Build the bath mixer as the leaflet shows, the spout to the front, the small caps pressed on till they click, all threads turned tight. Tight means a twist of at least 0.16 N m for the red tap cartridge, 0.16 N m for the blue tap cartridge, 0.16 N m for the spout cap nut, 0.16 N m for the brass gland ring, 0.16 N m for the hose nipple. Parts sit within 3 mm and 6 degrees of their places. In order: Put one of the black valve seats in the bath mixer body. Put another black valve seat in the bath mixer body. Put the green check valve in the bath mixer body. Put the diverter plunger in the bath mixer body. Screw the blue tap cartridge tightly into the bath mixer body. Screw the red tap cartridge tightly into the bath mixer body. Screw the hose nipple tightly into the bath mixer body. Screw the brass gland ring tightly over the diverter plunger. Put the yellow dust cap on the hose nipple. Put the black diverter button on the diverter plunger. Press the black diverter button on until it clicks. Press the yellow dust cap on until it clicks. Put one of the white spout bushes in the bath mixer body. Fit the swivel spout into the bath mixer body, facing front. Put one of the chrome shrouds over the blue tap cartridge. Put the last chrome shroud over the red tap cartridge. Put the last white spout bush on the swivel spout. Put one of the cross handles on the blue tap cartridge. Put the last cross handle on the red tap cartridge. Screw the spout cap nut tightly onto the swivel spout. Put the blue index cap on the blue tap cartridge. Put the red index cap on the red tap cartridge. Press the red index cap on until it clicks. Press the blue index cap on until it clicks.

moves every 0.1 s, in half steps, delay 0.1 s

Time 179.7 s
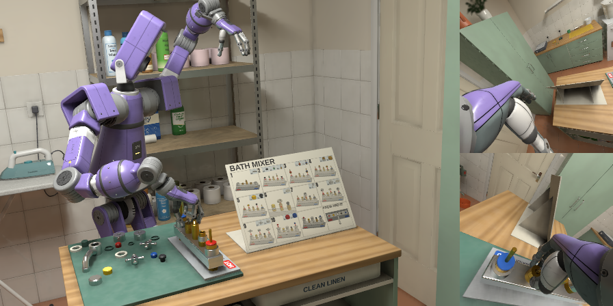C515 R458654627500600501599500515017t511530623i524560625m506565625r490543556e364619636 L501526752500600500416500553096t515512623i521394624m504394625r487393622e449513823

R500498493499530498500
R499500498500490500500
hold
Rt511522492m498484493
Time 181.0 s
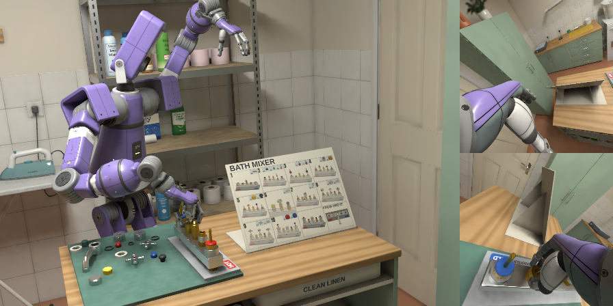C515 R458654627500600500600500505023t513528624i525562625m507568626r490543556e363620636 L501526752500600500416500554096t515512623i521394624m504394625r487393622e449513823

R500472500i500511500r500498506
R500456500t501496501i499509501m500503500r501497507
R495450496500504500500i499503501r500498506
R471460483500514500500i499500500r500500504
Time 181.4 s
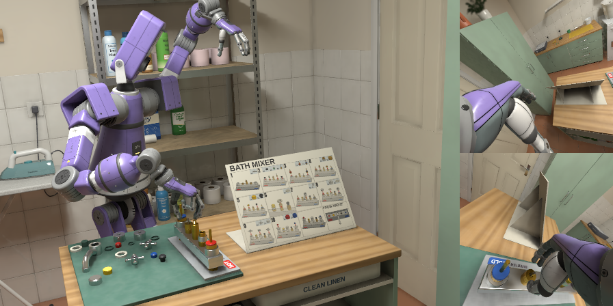C515 R458646626500600500600500504037t514522624i524573625m507573626r490540562e364618635 L501526752500600500416500554096t515512623i521394624m504394625r487393622e449513823

R442482467500526500500t501500500r500500503
R422506454500536500500
R414526448500542500500
R413534446500542500500e414488520
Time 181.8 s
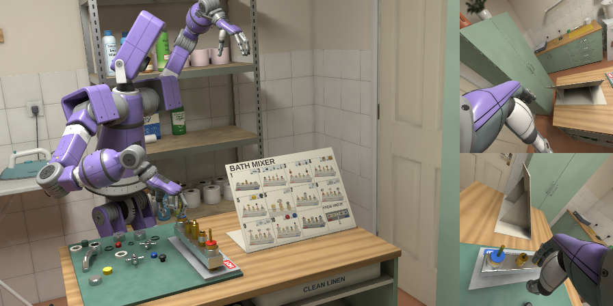C515 R445644619500600500598500483036t515522624i523572625m507573626r490540566e352614634 L501526752500600500416500554096t515512623i521394624m504394625r487393622e449513823

R410536445501544502500e420490526
R411534447501544502500e429494530
R410534445498544501500
R411536447498542501500
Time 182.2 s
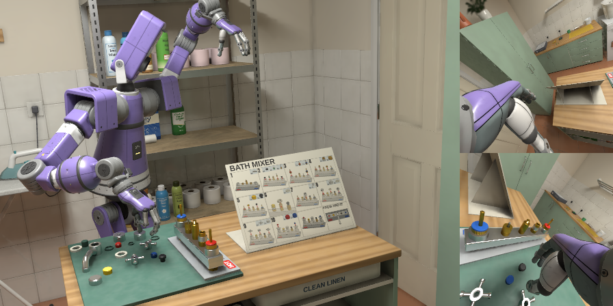C515 R425651607500600500587500451036t515522624i523572625m507573626r490540566e334611639 L501526752500600500416500554096t515512623i521394624m504394625r487393622e449513823

R414536448500542500500
R416534448501540502500
R421534452499538503500
R439532465498530501500
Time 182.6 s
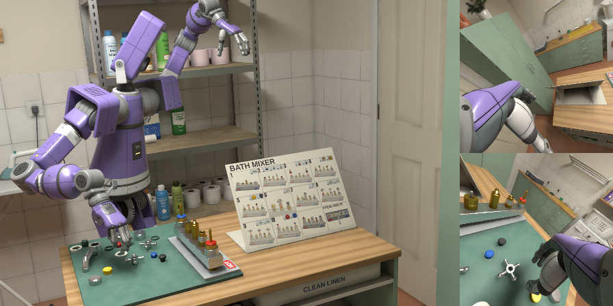C515 R406658595500600500568500427036t515522624i523572625m507573626r490540566e324614648 L501526752500600500416500554096t515512623i521394624m504394625r487393622e449514823

R460528477498520501500
R478522488
R492514495501504502500
R499508498
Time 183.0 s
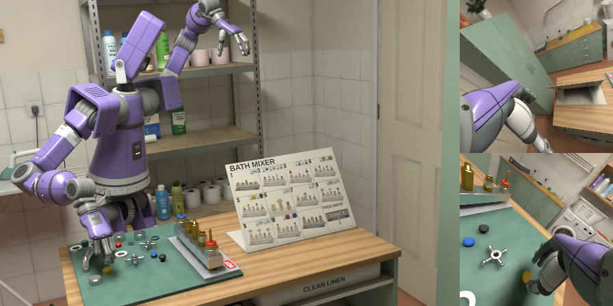C515 R398664591500600500558500418036t515522624i523572625m507573626r490540566e322617653 L501526752500600500416500554096t515512623i521394624m504394625r487393622e449514823

R500504500500500500500
hold
hold
hold
R502508499500506500500
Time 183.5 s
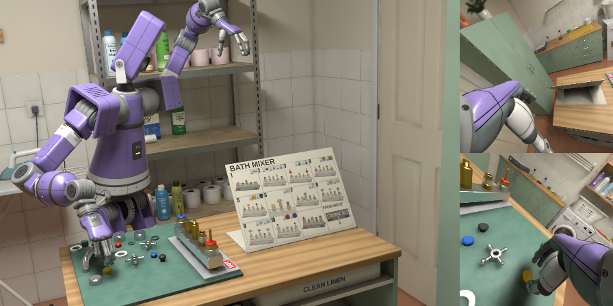C515 R398665591500600500558500418036t515522624i523572625m507573626r490540566e322617654 L501526752500600500416500554096t515512623i521394624m504394625r487393622e449514823

R502518499500512500500
R500530500500512500500
R500536500500508500500
R500528500
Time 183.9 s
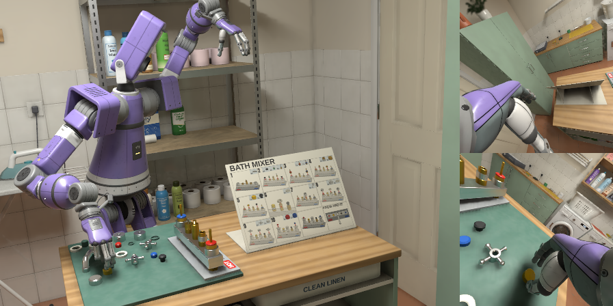C515 R398669591500600500552500415036t515522624i523572625m507573626r490540566e324620655 L501526752500600500416500554096t515512623i521394624m504394625r487393622e449514823

R500518500t500503500i500498500m500496500
R500508500t500505500i500496500m500494500
R500504500i500496500
Rt500504500i500496500m500494500
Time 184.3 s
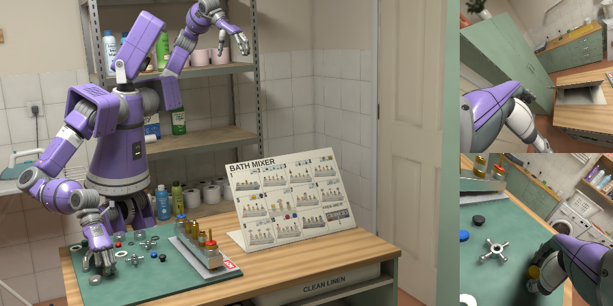C515 R398673591500600500551500414031t515524624i523571625m507569626r490540566e325622656 L501526752500600500416500554096t515512623i521394624m504394625r487393622e449514823

Rt500504500i500496500m500494500
Rt500504500i500496500m500494500
Rt500499500i500496500m500499499
Ri500496500
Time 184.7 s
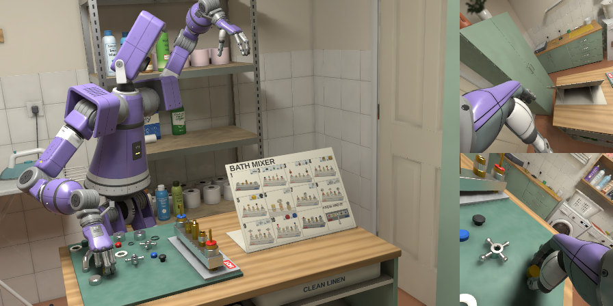C515 R398673591500600500551500414023t515527625i523566625m507564626r490540566e325622656 L501526752500600500416500554096t515512623i521394624m504394625r487393622e449514823

Ri500495500
Rt500504499i500500499m499498499
Rt501509498i500499499m499496499r500500499
Rt501512498i500498499m499495499r500500497
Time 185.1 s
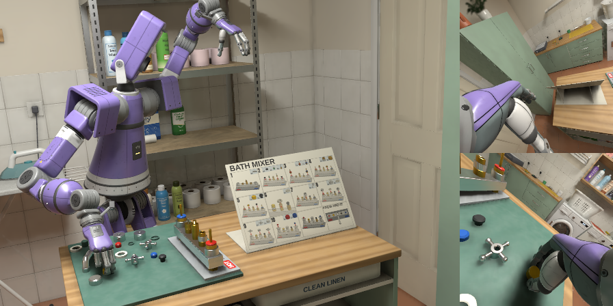C515 R398673591500600500551500414023t515525625i524563625m507564625r490540566e325622656 L501526752500600500416500554096t515512623i521394624m504394625r487393622e449514823

Rt501510498
Rt501508498i499496499r500500497
R501496502t500507498r500500497
R504488502
